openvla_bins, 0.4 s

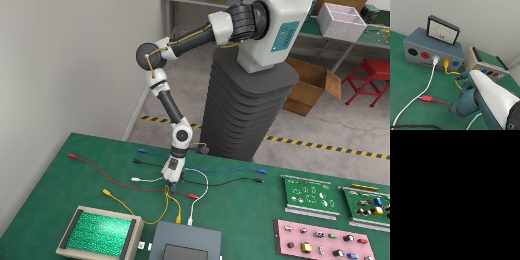R -65 226 827, 9 72 68, -47 63 -61, 29, tips 15 25 124, 21 105 124, 6 33 78, -10 40 66, -22 39 59. Base. Camera 870, 8 -62 -78

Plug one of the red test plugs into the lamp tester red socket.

144 136 130 130 115 111 103 128 127 128 130 115 129 129 156 166 128 128 128 128 128 128 128 128 128
